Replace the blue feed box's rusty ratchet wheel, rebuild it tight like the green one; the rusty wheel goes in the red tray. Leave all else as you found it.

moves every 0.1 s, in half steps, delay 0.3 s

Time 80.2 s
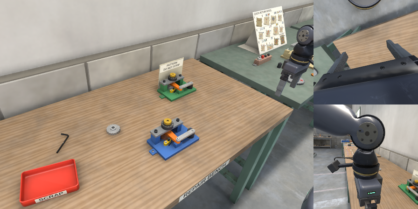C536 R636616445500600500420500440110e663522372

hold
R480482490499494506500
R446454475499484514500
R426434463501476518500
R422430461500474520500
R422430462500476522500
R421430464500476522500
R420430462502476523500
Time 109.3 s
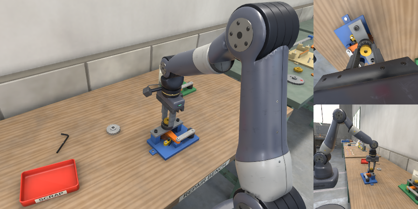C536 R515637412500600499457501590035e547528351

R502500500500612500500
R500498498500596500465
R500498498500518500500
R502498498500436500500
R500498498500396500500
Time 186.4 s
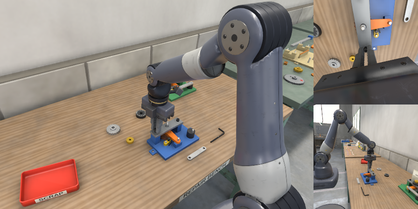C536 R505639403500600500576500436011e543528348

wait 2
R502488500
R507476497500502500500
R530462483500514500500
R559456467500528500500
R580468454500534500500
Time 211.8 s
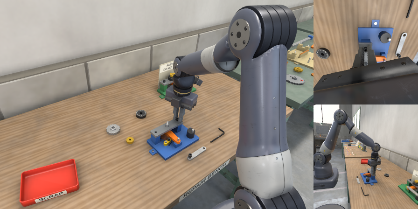C536 R526640421500600500583500445012e550530357

R500500498500476500500
hold
hold
R500500498500548500510
R500500498500594500507
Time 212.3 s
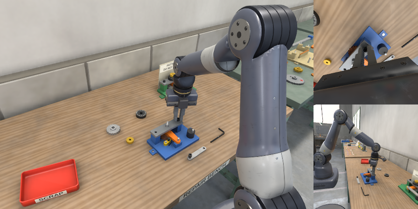C536 R526640421500600500599500513012e550530357

R500498498500610500500
R502498500500610500500
R502498500500610500500
R502500500500612500500
R500500498500612500500
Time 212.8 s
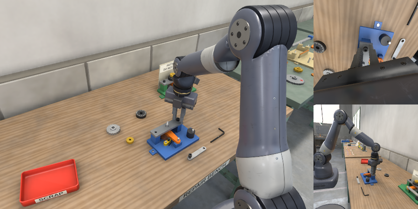C536 R526640420500600500587500450019e550530357

R500500498500612500500
R500498500500610500500
R502498500500610500500
R502498500500614500500
R500500498500612500500
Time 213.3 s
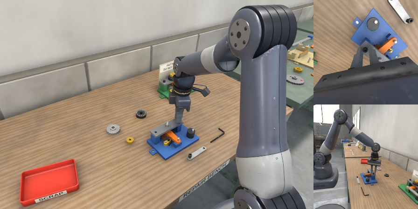C536 R526640420500600500501500400019e550530357

R500500498500612500500
R500498498500610500500
R502498500500612500500
R502498500500612500500
R502500500500610500500
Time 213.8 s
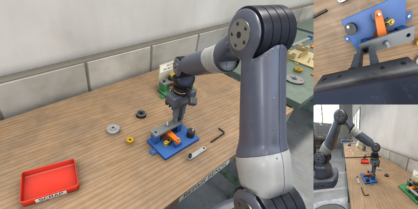C536 R526640420500600500414500450019e550530357

R500500498500610500500
R500500498500610500500
R500498498502610500500
R500498500502612500500
R500498500500612500500
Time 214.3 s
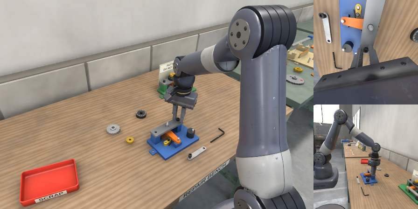C536 R526640421500600500413500549019e550530357

R502500498500610500500
R502500498500610500500
R500498498500610500500
R500500500500612500500
R500500500500612500500
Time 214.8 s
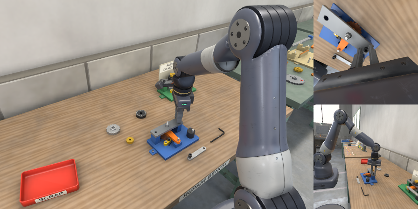C536 R526640421500600500489500599019e550530357

R502498500500598500481
R502498498500520500500
R500498498500436500500
R500498498500396500500
R500498498500388500500
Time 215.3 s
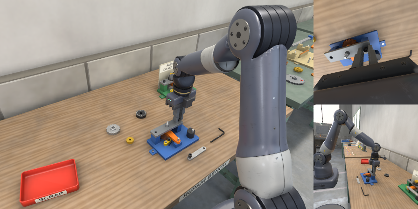C536 R526640421500600500579500561013e550530357

R500500498500388500500
R500500498500388500500
R500500498500390500500
R500500498500388500500
R500500498500388500500
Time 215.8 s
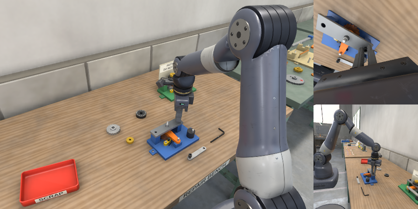C536 R526640421500600500495500600012e550530357

R500500498498388500500
R501500496498388500500
R501500496500388500500
R501500496498390500500
R501500496498390500500
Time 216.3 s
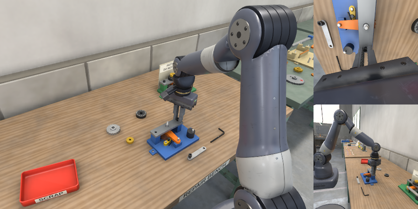C536 R526640421500600500411500545012e550530357

R501500496498390500500
R501500496498388500500
R501500496498388500500
R501500496500388500500
R501500496500390500500
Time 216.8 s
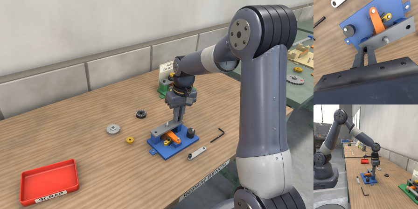C536 R526640421500600500416500446012e550530357

R501500496498390500500
R503500496498388500500
R503500496498388500500
R502500498498388500500
R502500498500390500500
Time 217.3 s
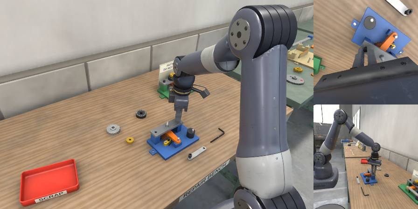C536 R526640421500600500504500400012e550530357

R500500498500388500500
R500500498500390500500
R500500498500390500500
R500500498500396500500
R500500498500434500500
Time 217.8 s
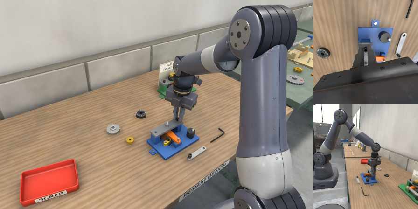C536 R526640421500600500584500445012e550530357

R500500498500478500500
hold
hold
R500500498500546500510
R500500498500594500507
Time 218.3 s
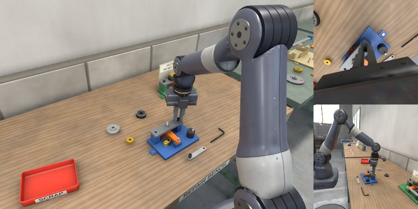C536 R526640421500600500599500513012e550530357

R500500498500610500500
R502498500500610500500
R502498500500610500500
R500498500500612500500
R500498498500612500500
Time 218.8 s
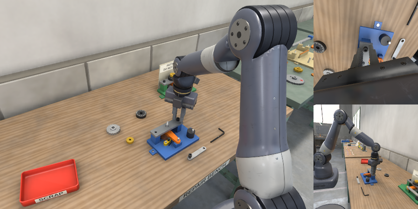C536 R526640420500600500587500450019e550530357

R500500498500610500500
R502500500500610500500
R502500500500610500500
R502498498500610500500
R500498498500612500500
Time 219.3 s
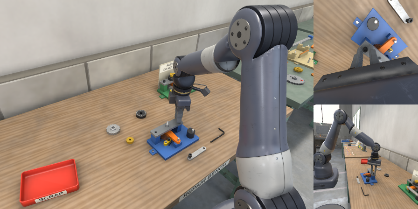C536 R526640420500600500510500401019e550530356

R500498500500612500500
R500500500500610500500
R502500498500610500500
R502500498500610500500
R500498500500612500500
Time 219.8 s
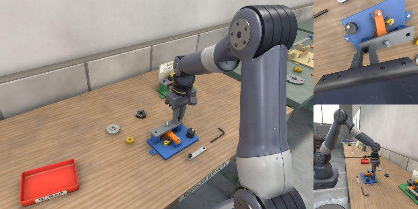C536 R526640421500600500414500450019e550530357

R500498500500610500500
R500498498500612500500
R502500498500612500500
R502500498500610500500
R500500500500612500500
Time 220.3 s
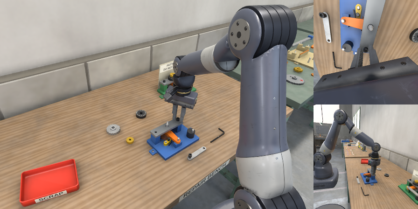C536 R526640421500600500413500549019e550530357

R500498500500610500500
R500498498500610498500
R502498498500612498500
R500500500502612500500
R500500500502610500500
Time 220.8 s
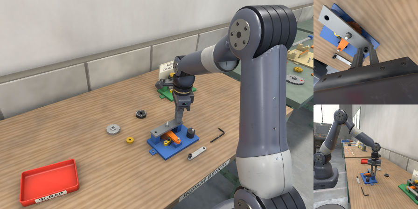C536 R526640421500600499499501600019e550530357

R500498498500596500481
R502498498500520500500
R502498500500438500500
R500498498500400500500
R500498498500394500500
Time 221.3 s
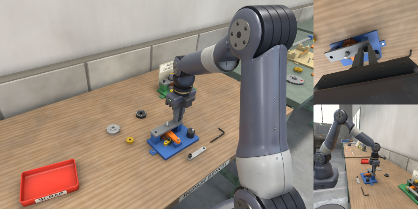C536 R526640421500600500579500562012e550530357

R500498498500392500500
R500500498500392500500
R500500498500392500500
R500500498498394500500
R500498498498394500500
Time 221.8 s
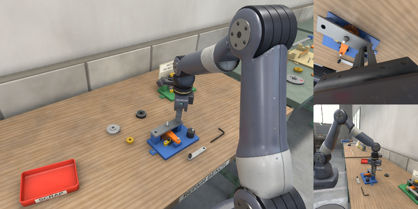C536 R526640421500600500498500600011e550530356

R501498496500392500500
R501498496500394500500
R501498496498394500500
R501500496498394500500
R501500496498394500500
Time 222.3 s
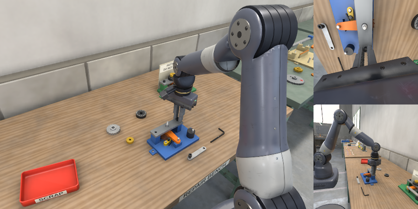C536 R526640421500600501414500551011e550530356

R501500496498392500500
R501500496498392500500
R501500496498394500500
R501498496498394500500
R500498498500394500500
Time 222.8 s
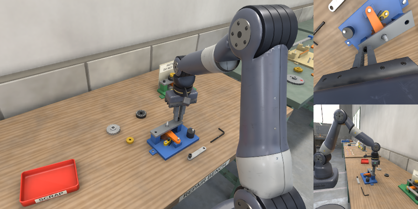C536 R526640421500600501411500455011e550530356

R500500498500392500500
R502500498500392500500
R502500498500392500500
R500498498500394500500
R500498498500400500500
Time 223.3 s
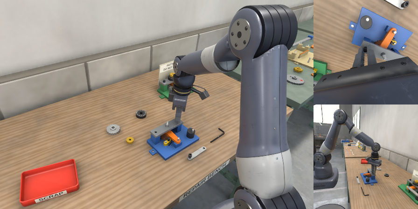C536 R526640421500600500490500401011e550530356

R502496498500436500500
R502494498
hold
R500498498500500500500
hold
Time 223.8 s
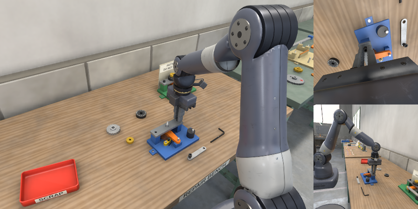C536 R526639421500600500563500422011e550530356

hold
R502488500
R505476497500502500500
R517468485500514500500
R530466471500528500500
R542476461500532500500
R547488456500534500500
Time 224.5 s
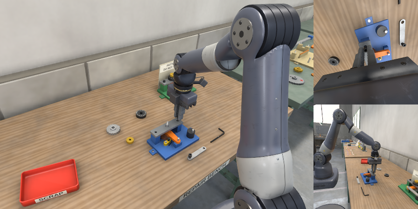C536 R526637421500600500563500422011e551529355

R552496453498534500500
R550500453498532500500
R550504455500532498500
R549508457500534498500
R544522462500534500500
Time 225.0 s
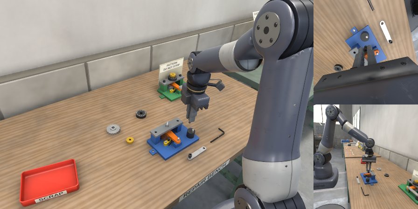C536 R538631411500600500537500407011e557524344

R537538466500534500500
R525552478498532500500
R512558490498532500500
R505552497500534500500
R500540498502532500500
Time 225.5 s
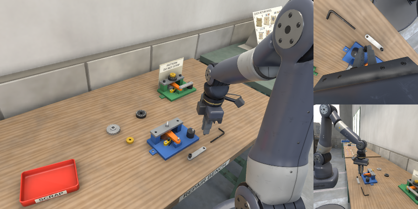C536 R550637400500600500506500400011e561521337

R500522498500518500500
R500506500500506500500
R500500500
hold
hold
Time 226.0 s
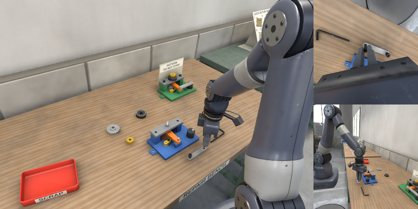C536 R552649398500600500479500402011e560524346

hold
hold
R500500502
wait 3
R500504500
R500512500
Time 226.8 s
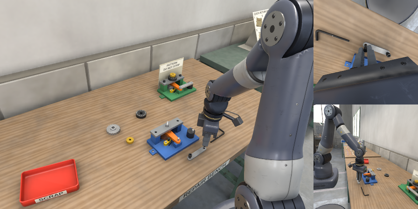C536 R552649399500600500479500402011e560524346

R500516498
R500516498
R500512500
R500508500500500500513
hold
hold
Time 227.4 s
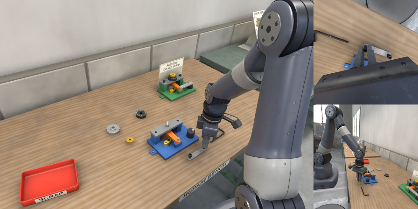C536 R552652399500600500479500402011e560525348

hold
hold
hold
R502466500500486500525
R500434500500472500500
R496422501500466500500
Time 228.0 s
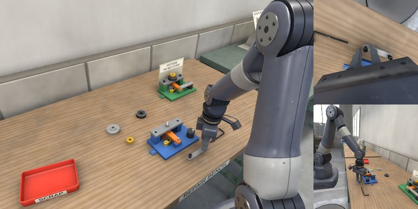C536 R551653399500600500479500402024e560526349

R487428506500466500500
R467442512500466500500
R450458519500466500500
R436476524500466500500
R430492527500466500500
